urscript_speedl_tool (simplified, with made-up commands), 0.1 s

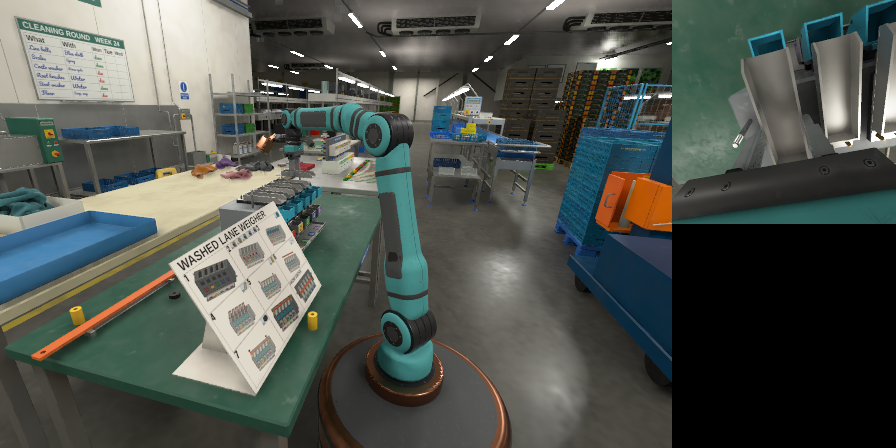R -177 278 1411, 0 100 0, -26 0 -96, 49. Base. Camera 531, 1 34 94, 100 -2 0

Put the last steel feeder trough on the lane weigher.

speedl(in_tool([0.002, 0.002, 0.039, 0.00, 0.00, 0.00]), a=5)
rq_move(164)
set_base([0.000, 0.000, 0.00])
